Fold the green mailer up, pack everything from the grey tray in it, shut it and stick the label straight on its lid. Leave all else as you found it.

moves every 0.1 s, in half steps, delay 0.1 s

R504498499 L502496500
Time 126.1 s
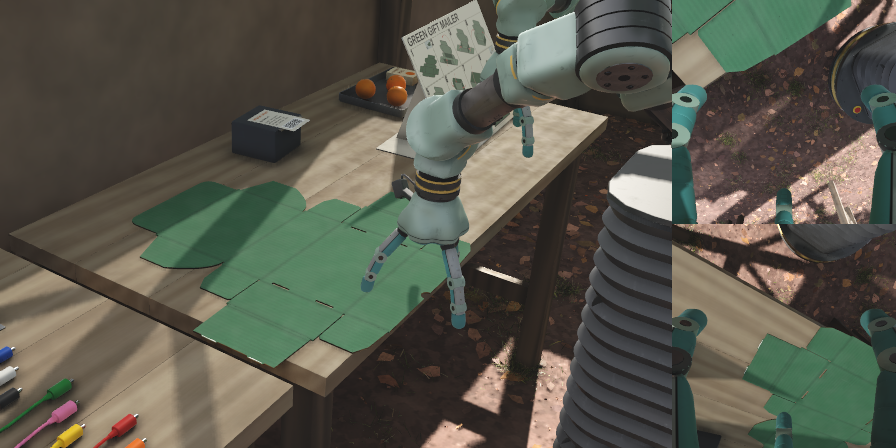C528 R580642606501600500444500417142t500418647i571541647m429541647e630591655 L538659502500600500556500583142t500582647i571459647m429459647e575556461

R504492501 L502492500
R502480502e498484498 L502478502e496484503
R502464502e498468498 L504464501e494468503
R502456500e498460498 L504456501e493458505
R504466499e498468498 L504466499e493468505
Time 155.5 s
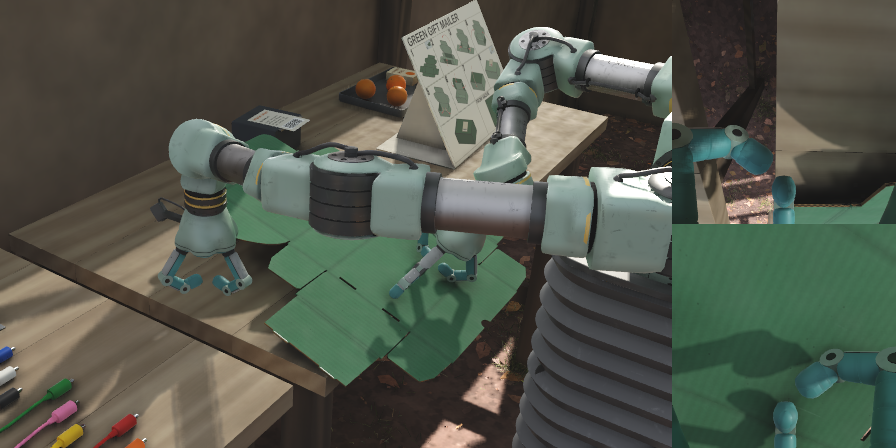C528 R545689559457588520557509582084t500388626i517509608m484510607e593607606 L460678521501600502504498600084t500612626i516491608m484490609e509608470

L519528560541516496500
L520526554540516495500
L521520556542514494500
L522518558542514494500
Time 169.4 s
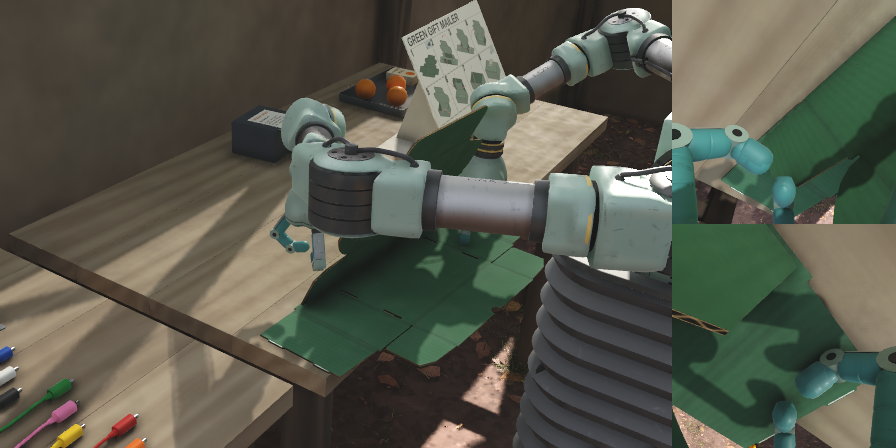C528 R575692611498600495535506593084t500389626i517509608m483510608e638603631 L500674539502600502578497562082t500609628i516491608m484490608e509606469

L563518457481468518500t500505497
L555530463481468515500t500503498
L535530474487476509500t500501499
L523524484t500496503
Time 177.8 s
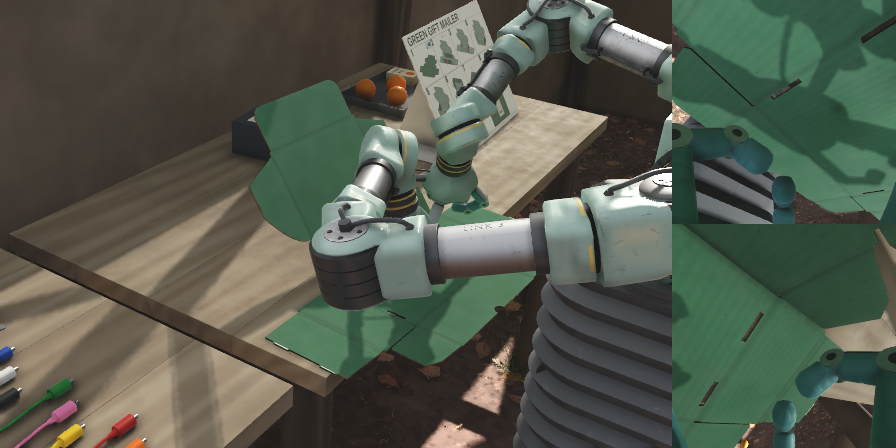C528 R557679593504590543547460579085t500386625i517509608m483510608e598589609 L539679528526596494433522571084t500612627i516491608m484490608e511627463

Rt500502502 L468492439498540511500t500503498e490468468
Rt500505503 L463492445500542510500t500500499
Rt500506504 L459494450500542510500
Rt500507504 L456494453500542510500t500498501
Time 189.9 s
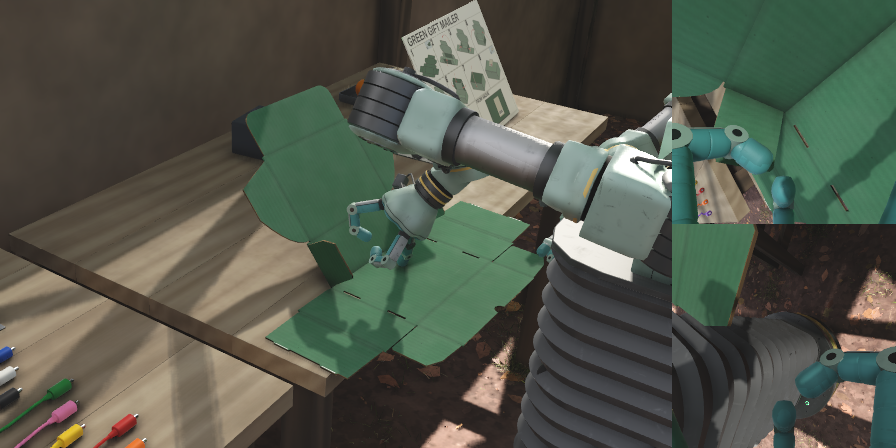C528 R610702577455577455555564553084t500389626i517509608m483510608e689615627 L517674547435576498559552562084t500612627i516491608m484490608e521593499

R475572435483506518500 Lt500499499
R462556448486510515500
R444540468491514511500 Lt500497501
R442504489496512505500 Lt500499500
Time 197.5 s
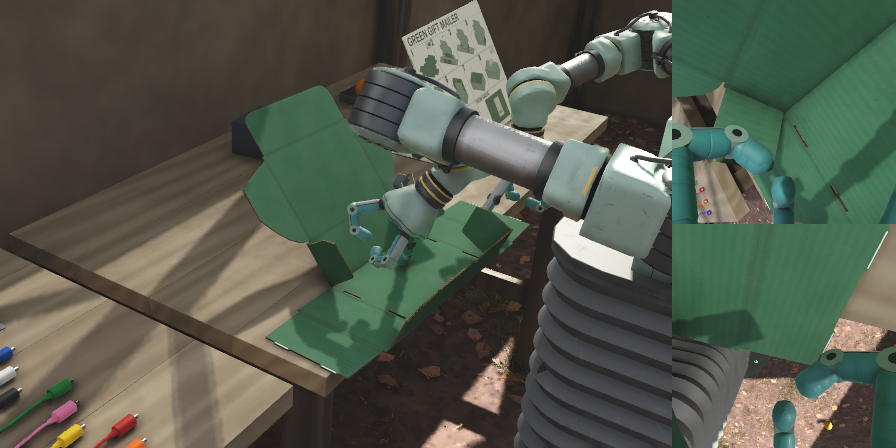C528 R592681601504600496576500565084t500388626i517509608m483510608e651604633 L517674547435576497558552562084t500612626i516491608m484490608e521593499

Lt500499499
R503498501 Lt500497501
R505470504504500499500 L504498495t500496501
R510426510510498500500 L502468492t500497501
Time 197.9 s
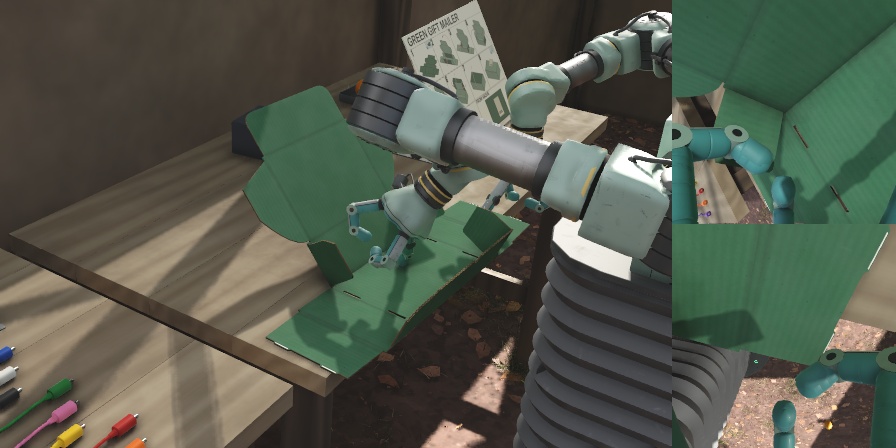C528 R592681601504600496576500565084t500388626i517509608m483510608e651604633 L517674547435576498559552562084t500611626i516491608m484490608e521593499

R510396500516504499500 L499448477486496505500t500499500
R510390479518514498500 L498442458492490491500t500503499e489462469
R504414452513526494500 L501462437495482479500e468482439
R493446432507536493500 L499486423496478469500e458504424
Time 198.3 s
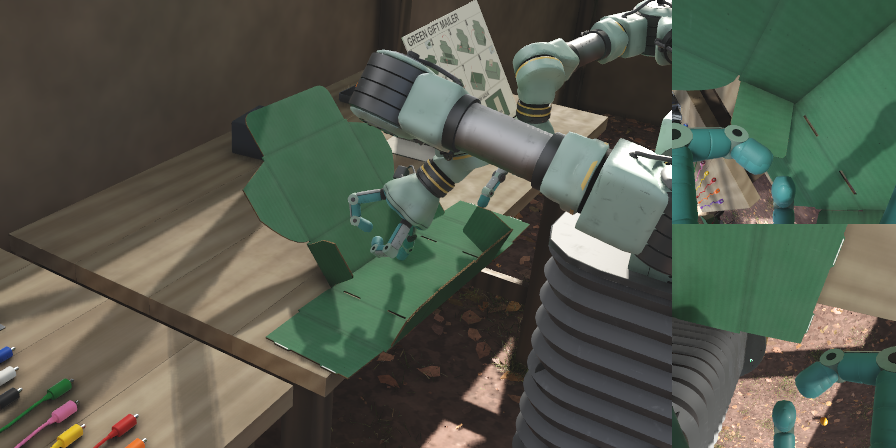C528 R594667602504600503578495562084t500388626i517510608m483510608e652596633 L517668544436576492558555560082t500609627i516491608m484490608e522587498

R485470421504544492500 L496502418496476466500e458518420
R480482417502546492500 L494510420497476463500
R478486414500546493500 L482524427496482462500
R477486412500546493500 L464542440498490461500
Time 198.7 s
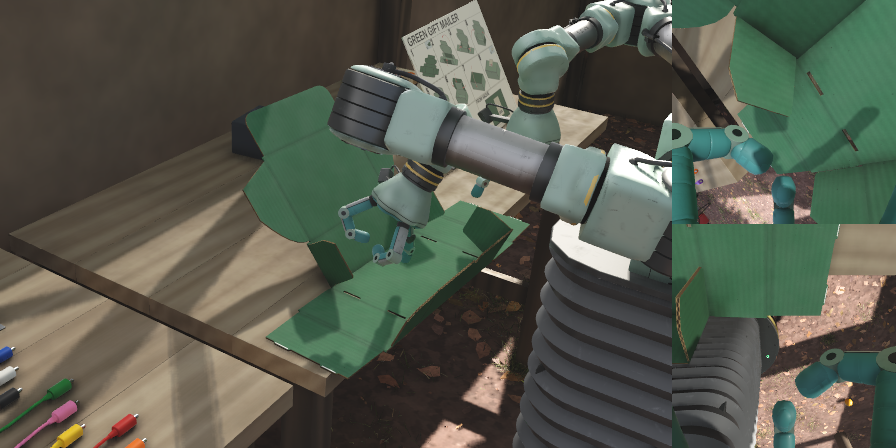C528 R592659590510599505590489542084t500388626i517509608m483510608e640592631 L517668531453587483559545568084t500612626i516491608m484490608e514588484

R473486410500548493500 L459556458498496468500
R469488408500548493500e405510467 L469562475499498481500
R464496408500548493500 L484556487
R464508408499546496500 L493550493501500497500
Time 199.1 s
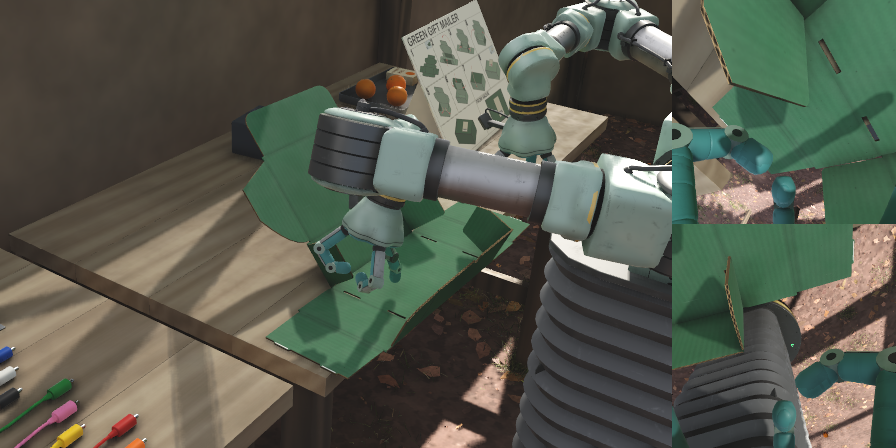C528 R587657574515599502598485515084t500388626i517509608m483510608e624594626 L512677522472594480563534570084t500612626i516491608m484490608e510596471

R462522408499546496500 L497534495
R458536405499546496500
R455552412498546494500 Lt500499501
R456568421498542497500 Lt500498502
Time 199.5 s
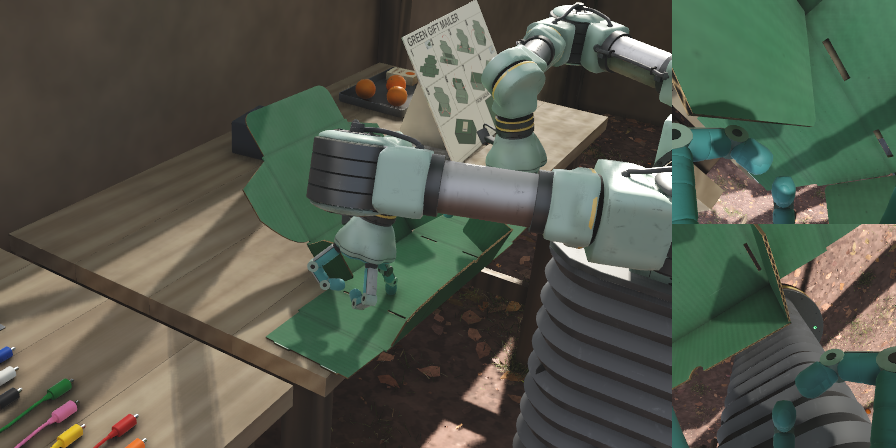C528 R581660558518598498597481487084t500388626i517509608m483510608e608600618 L511682522475595483564530571084t500612626i516491608m484490608e509600469

R466582443499530498500 Lt500497502
R483592468499516498500 Lt500496503
R487578495 Lt500496504
R477548516 Lt500496504
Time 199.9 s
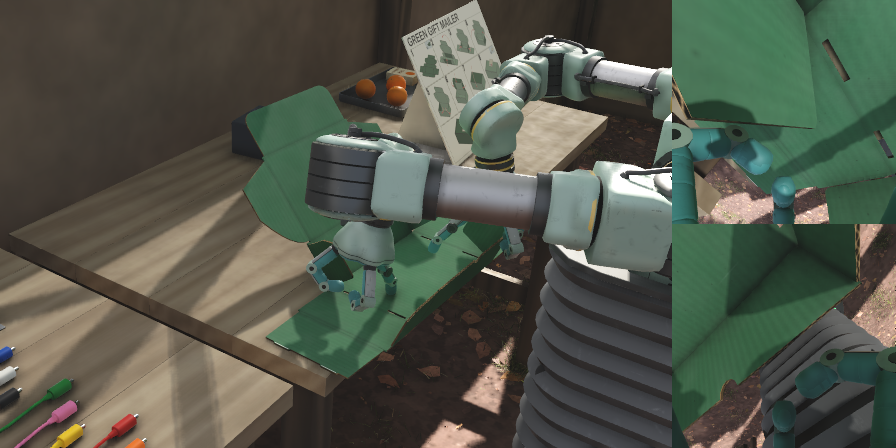C528 R574674546520598494593479469084t500388626i517509608m483510608e598613611 L511683522476596484565528571084t500612626i516491608m484490608e509601468

R463520527499500503500 Lt500495504
R458508534
R464510529 Lt500493505
R477516520500500500500 Lt500493506
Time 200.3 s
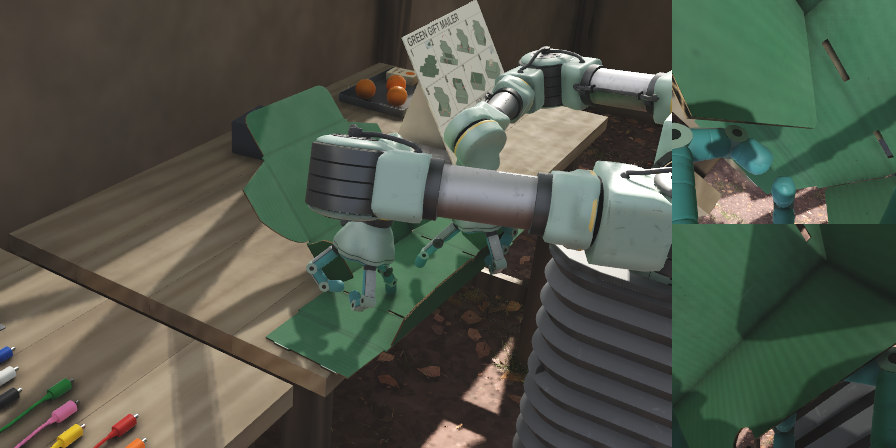C528 R569681550520598493592479468084t500388626i517510608m483510608e599616610 L511683522476596484565528571084t500612626i516491608m484490608e509601468

R490522510499500496500 L502490496t500492506
R498526504497500492500 L503458498
R503522501496500491500 L503430491493496504500
L504414478500494500500t500500501
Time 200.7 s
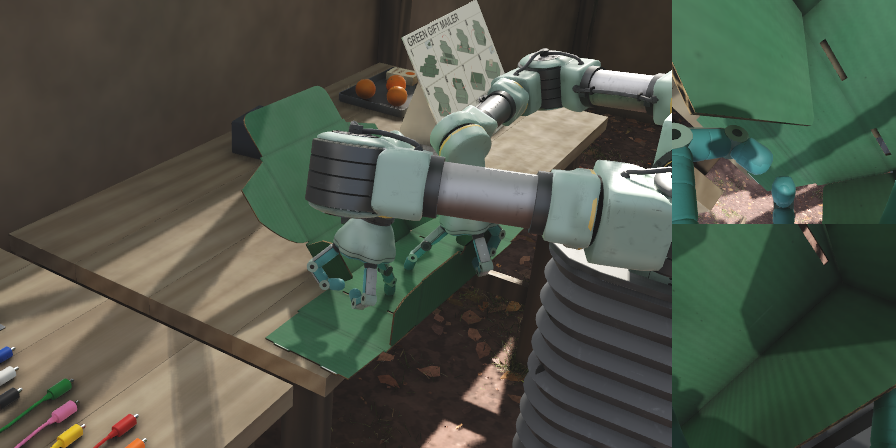C528 R566684552522597492592477468085t500387626i517510608m483510608e598617610 L511681521476595482564530570081t500607630i516491608m484490608e509599468

Rt500503502 L502422450509488492500t500506496
Rt500504503 L498438422516482484500t500507495
Rt500505503 L499452402520478479500
Rt500506504 L503460394522476475500t500502498
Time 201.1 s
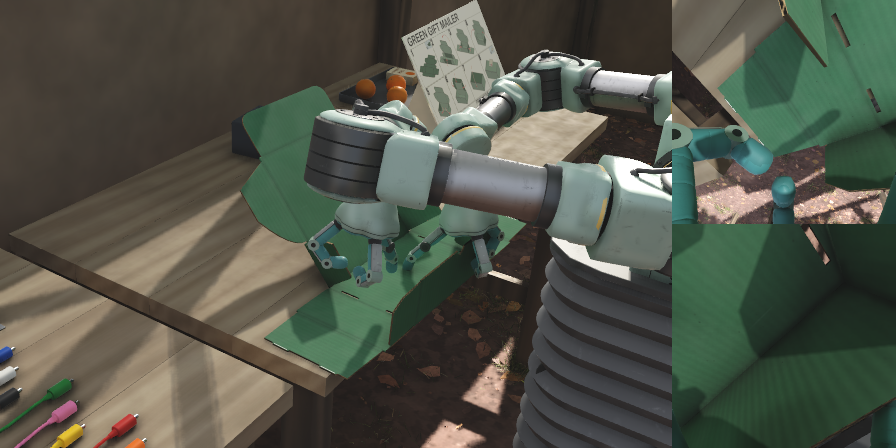C528 R566685553520598492592479468085t500388625i517510608m483510608e599618610 L511668515480597485561524575082t500609629i516491608m484490608e508591457

L515476393524478474500
L530496398525480473500
L545518399527482472500
L558534403527484472500
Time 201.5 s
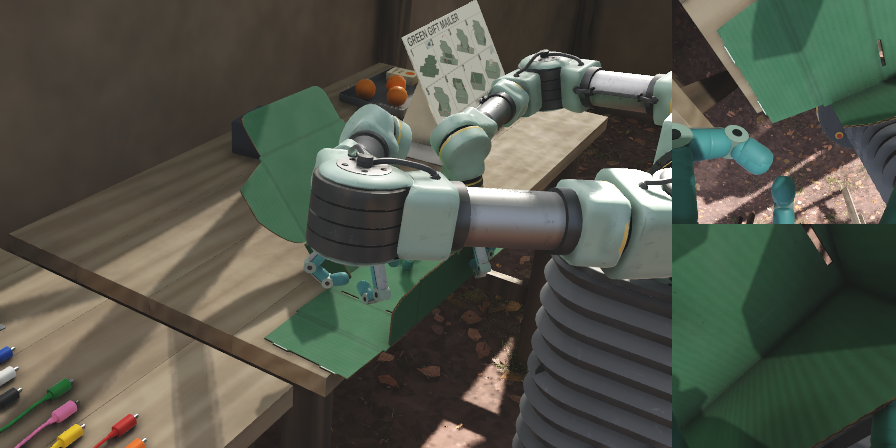C528 R565685553519598493592479467084t500389626i517510608m483510608e599618610 L514663496496600498553504585084t500611627i516491608m484490608e510594429

L560554418524486472500
L555574441518488473500
L540590470511492478500
Rt500498500 L527598496503496483500
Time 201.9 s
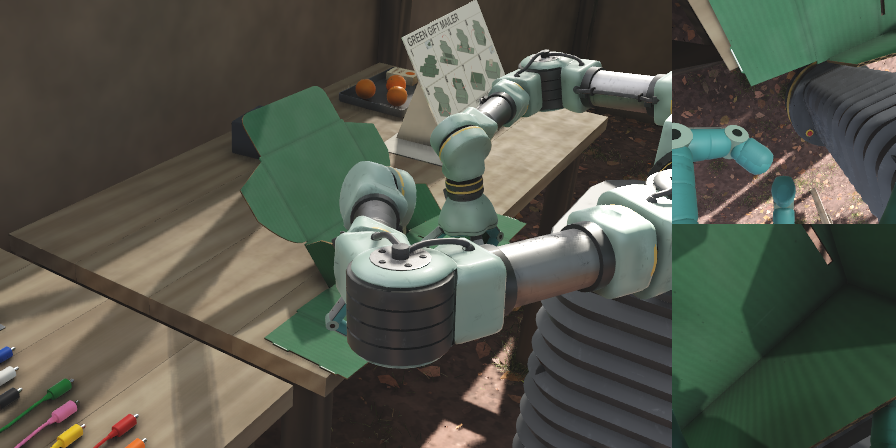C528 R565685552519598493592479467084t500389626i517510608m483510608e599618610 L524672482512598513544483588084t500611627i516491608m484490608e520604405

L497576514498498494500
L462536523493498504500
Rt500502502 L438494537486496515500
Rt500505504 L435470551479496522500
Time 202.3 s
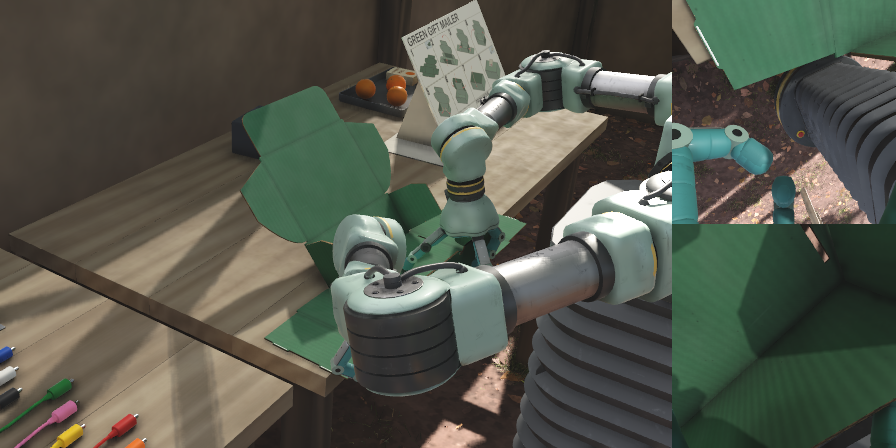C528 R566685552520598493592478467086t500385624i517510608m483510608e599618610 L525686483518597514540480589084t500611627i516491608m484490608e519610407

Rt500507505 L449460568472498523500
Rt500504502 L468462582469500521500t500501499
Rt500505503 L495468588467500512500t500501499
Rt500506503 L522478586466496504500
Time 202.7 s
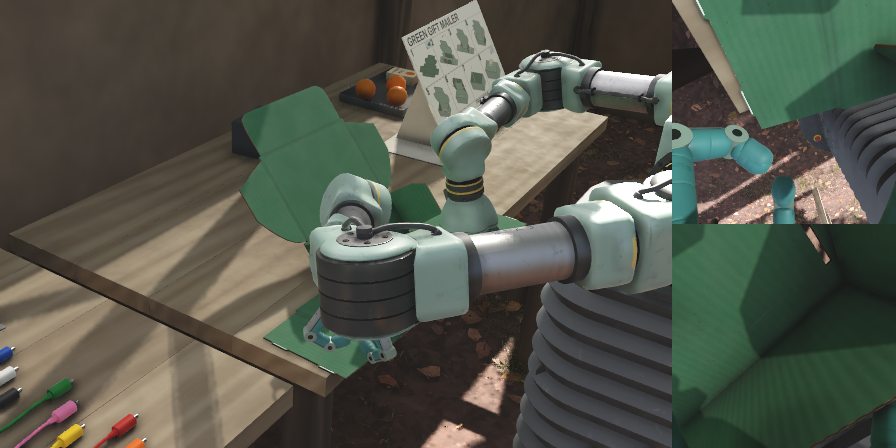C528 R565685552520598493592479467085t500388626i517510608m483510608e599618610 L515681492506600500541498591084t500611627i516491608m484490608e511606424

Rt500505503 L551494572471486493500
L575510553480478485500
Rt500503503 L590524533491478480500
Rt500502503 L594532518500484483500
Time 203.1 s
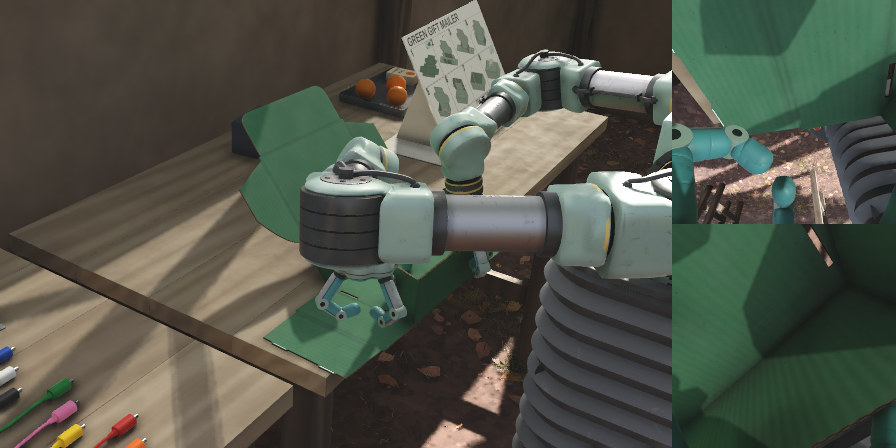C528 R565685553519598493592480468083t500390626i517510608m483510608e599618610 L521679505509598483535513593084t500611627i516491608m484490608e507604448

Rt500501503 L575528507504490488500
Rt500501503 L544516501504496495500
Rt500503504 L496502501500500500500
L450494498499506506500
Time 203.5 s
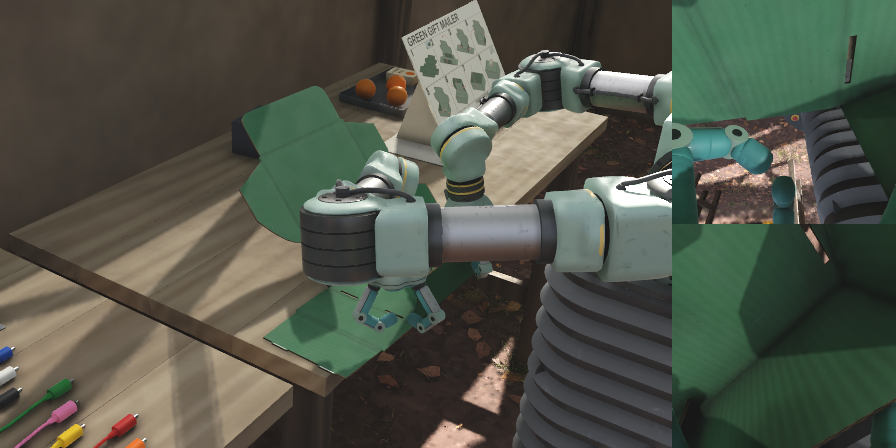C528 R566685552520598493592479468086t500386625i517510608m483510608e599618610 L534684507518597484529510595084t500612626i516491608m484490608e507611450

L420490489501512512500
L412492480506518515500
L421492459516518516500
L437492439526512514500
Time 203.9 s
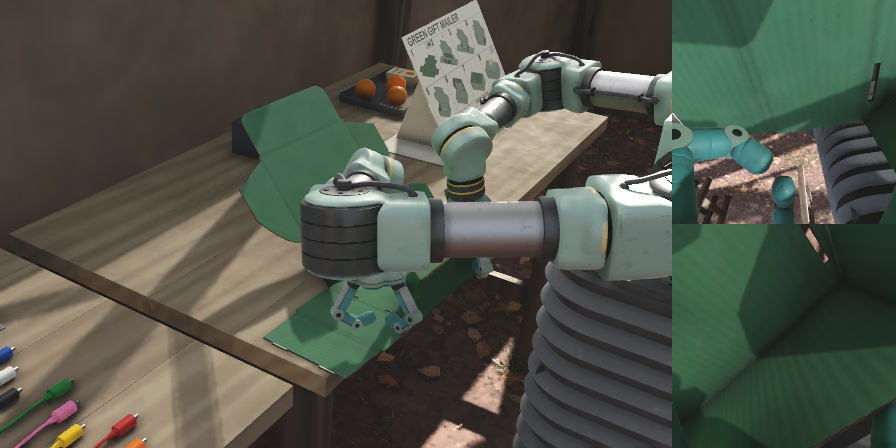C528 R566685552520598493592479468086t500386625i517510608m483510608e599618610 L523683506512598484534511594084t500612626i516491608m484490608e507608448

L459494439527506508500
L479496461
hold
hold
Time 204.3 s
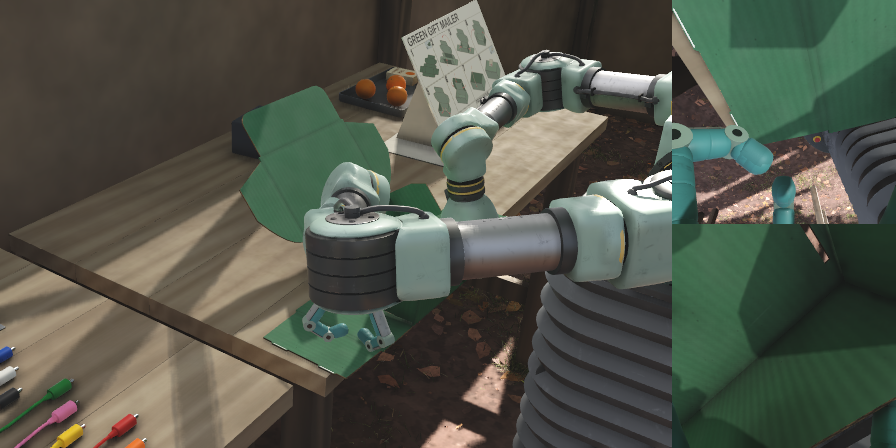C528 R566685552520598493592479467086t500386625i517510608m483510608e599618610 L514683497506600497538500592084t500612626i516491608m484490608e510607430

hold
hold
hold
L515502465512496499500
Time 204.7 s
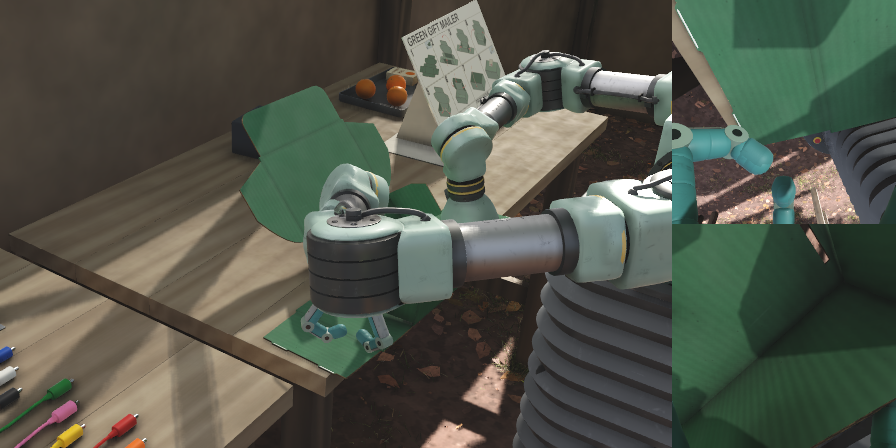C528 R566685552520598493592479468086t500386625i517510608m483510608e599618610 L514683497506600498539500592084t500612626i516491608m484490608e510607430

L531508431525490498500
L541514404535486495500
L544518405537484494500
L545534424537484494500
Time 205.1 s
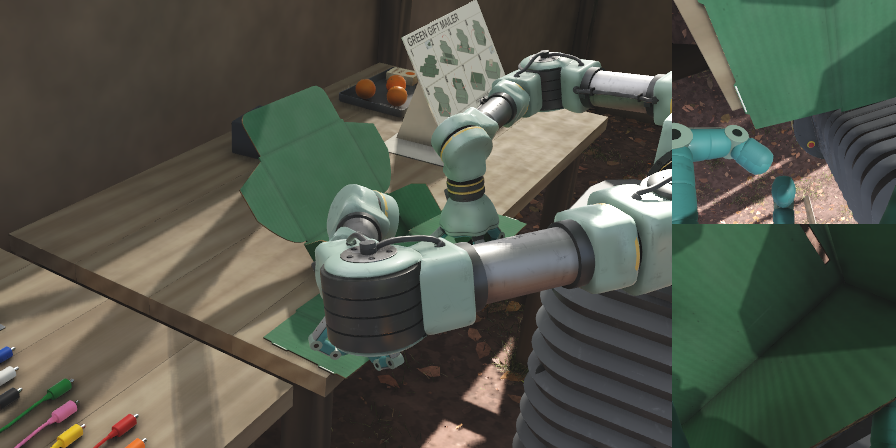C528 R566685552520598493592479468085t500386626i517510608m483510608e599618610 L518684488507599509534489593084t500612626i516491608m484490608e515609414

L545554445534482494500
L544574465534482494500
L541586482535482491500
L533594499536480493500
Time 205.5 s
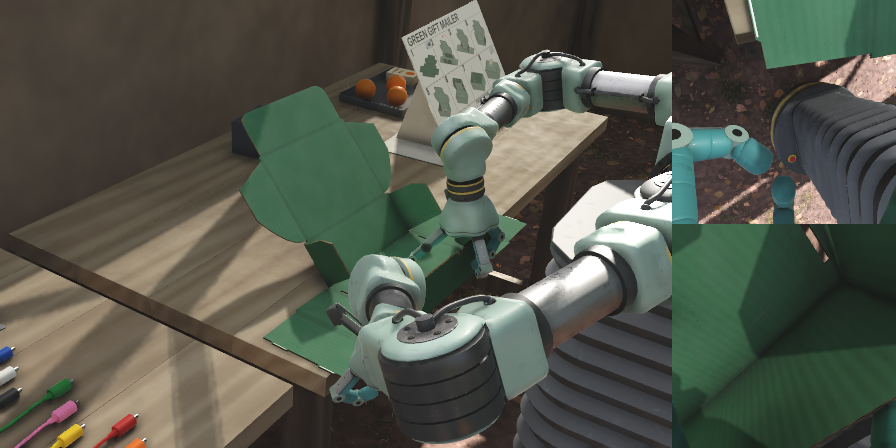C528 R566685552520598493592479467086t500386625i517510608m483510608e599618610 L525693477508595531524468592084t500612626i516491608m484490608e528613393

L521596517534478494500
L504578531531482496500e493540519
L489554541527486496500
L477530545521488498500
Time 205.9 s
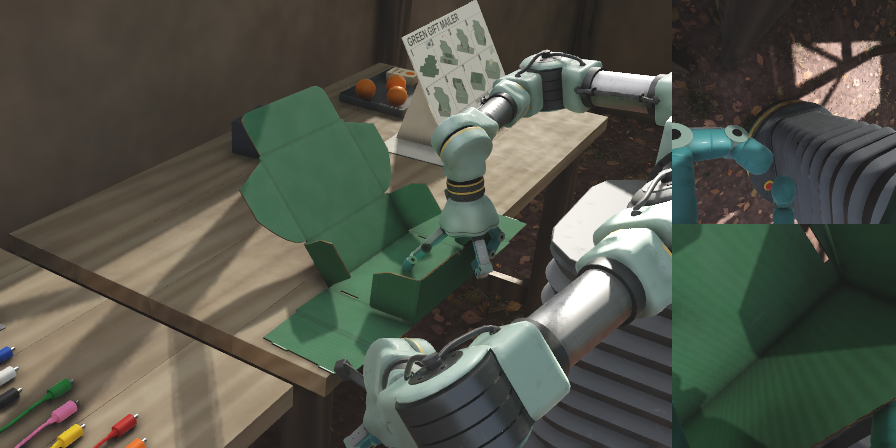C528 R566685552520598493592479467086t500386625i517510608m483510608e599618610 L530709479507586551511449585084t500612626i516491608m484490608e532620391

L475512541516488499500
L480494531512490499500
L487476521
L491452508496498501500
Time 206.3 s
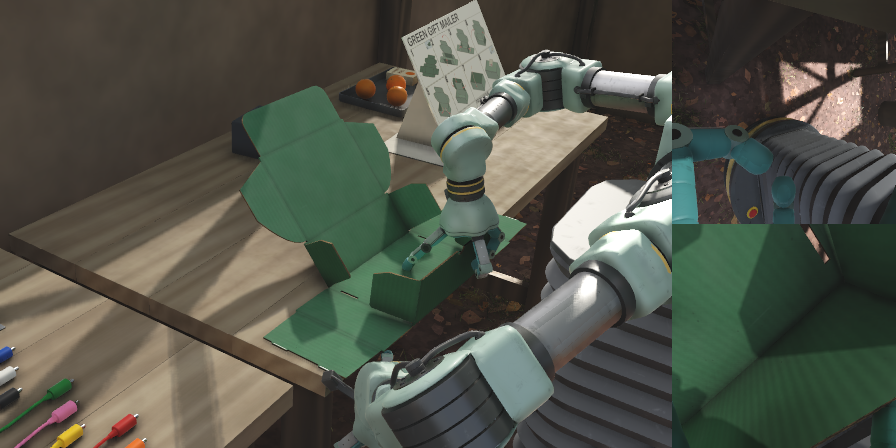C528 R566685552520598493592479467086t500386626i517510608m483510608e599618610 L525712486504580560504440580084t500612626i516491608m484490608e530624395

L489432502485504503500
L487424499473512504500
L486426500469518504500t500501499
L481432503467524505500
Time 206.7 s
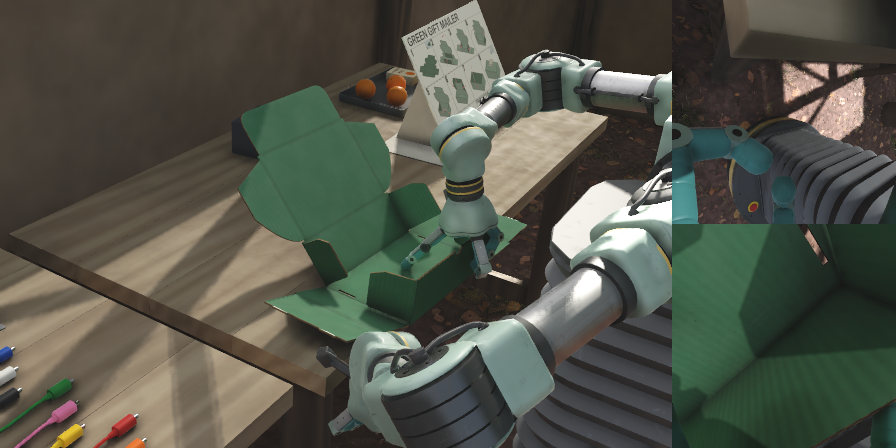C528 R565685552520598493592479467086t500385625i517510608m483510608e599618610 L523703487504584555506445583083t500611627i516491608m484490608e529619394

L478438510470530506500
L475442517473534506500
L475444524479538505500
L477448535485540503500
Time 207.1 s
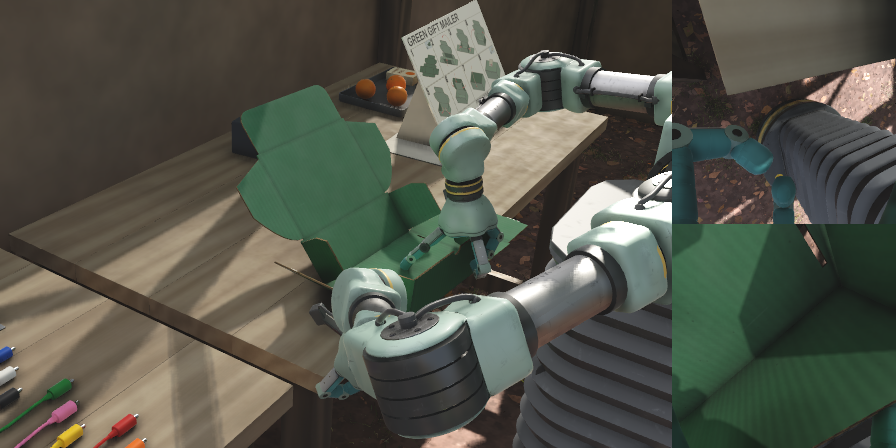C528 R565685552520598493592479467087t500384624i517510608m483510608e599618610 L519693487508592538522461589083t500610627i516491608m484490608e524614400

L484452544493540500500
L495462557503534498500
L505470562513526494500t500503498e477496545
L506464552516516492500e486496529
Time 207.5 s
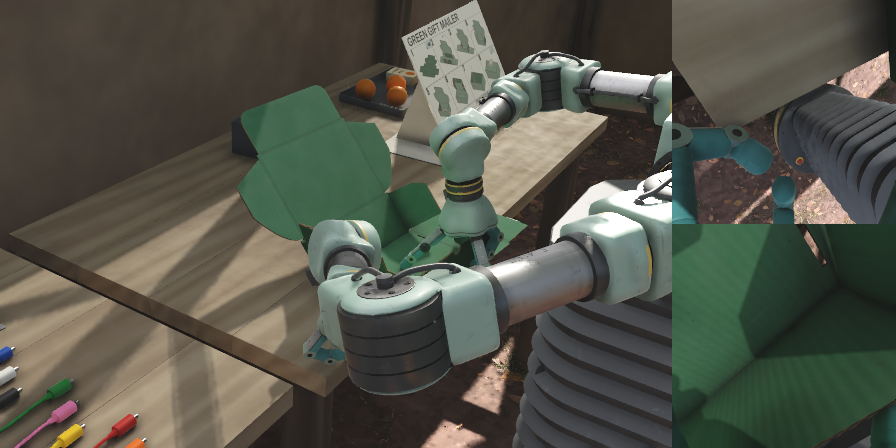C528 R565685552520598493592479467087t500384624i517510608m483510608e599618610 L516685494515594530543467584082t500609628i516491608m484490608e518611409

L501454538515508490500t500503497e493492514
L499444530513502491500e496488508
L496444529513500491500t500501498e496486505
L496448534514498493500t500501499
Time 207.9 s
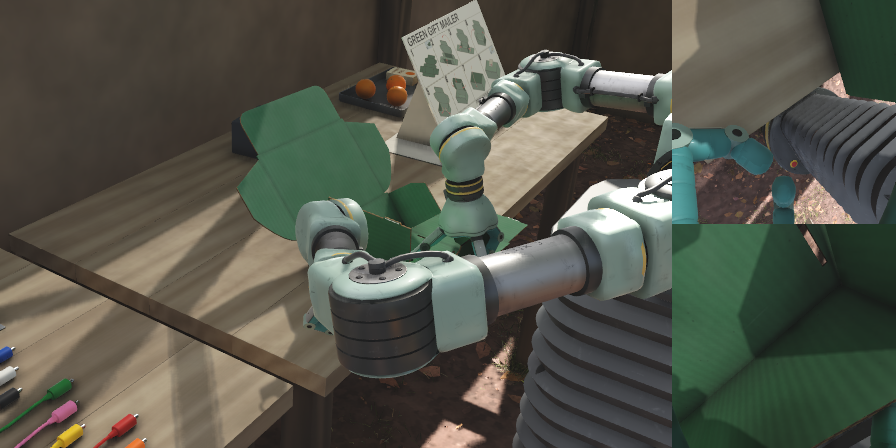C528 R565685552520598493592478467087t500384624i517510608m483510608e599618610 L516678502523590537547457577083t500611627i516491608m484490608e516610413

L498452540514496493500
L508466550512494492500t500502499
L517486561510494493500t500502499
L525510565508496494500t500502499
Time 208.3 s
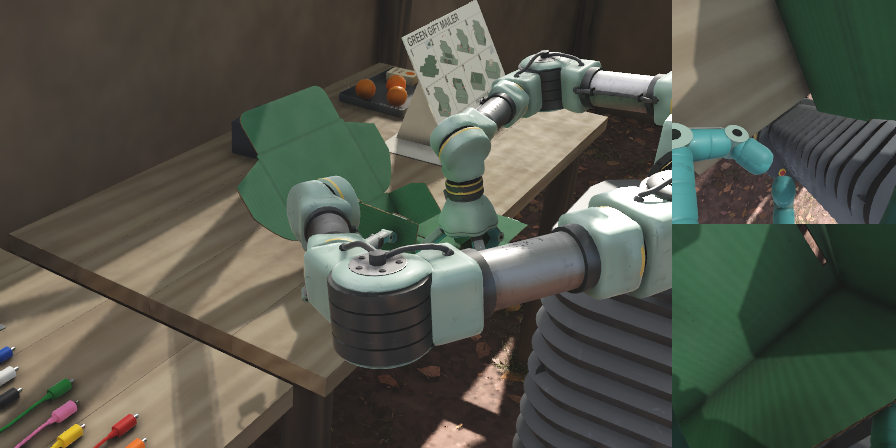C528 R565685552520598493592479467087t500384624i517510608m483510608e599618610 L516670509526586545543448574084t500611626i516491608m484490608e515609414

L529526565509496496500
L530536562509496496500
L528538559509496496500t500498501
L524534556507496496500t500496502
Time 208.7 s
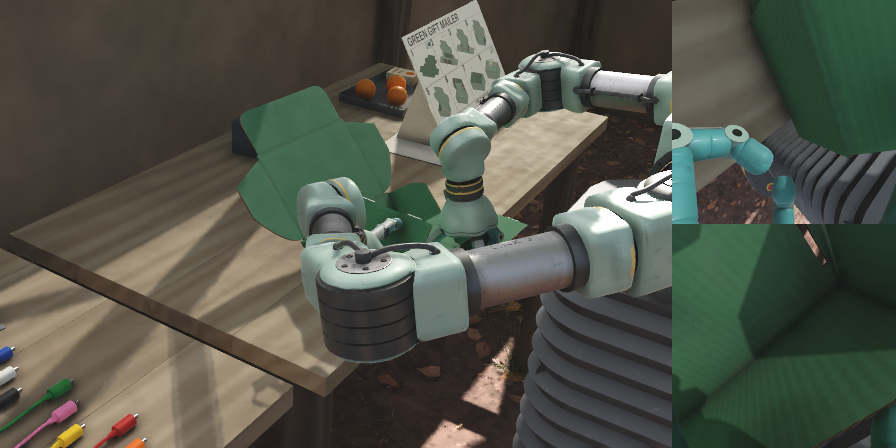C528 R565685552520598493592479467087t500384624i517510608m483510608e599618610 L520673520528582550539443572085t500614625i516491608m484490608e513613421

L521530556507496496500
L518526555505496497500t500496501
L516524552504496499500t500499500
L511516534503498501500t500502499
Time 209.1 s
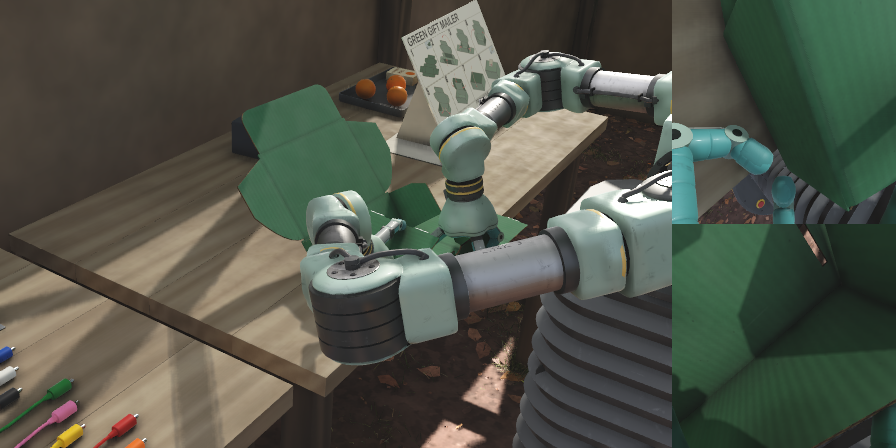C528 R565685552520598493592479467087t500384624i517510608m483510608e599618610 L523679529529578555536438569083t500610627i516491608m484490608e511619428

L505508514t500504498
Lt500504498
Lt500504498
Lt500504498
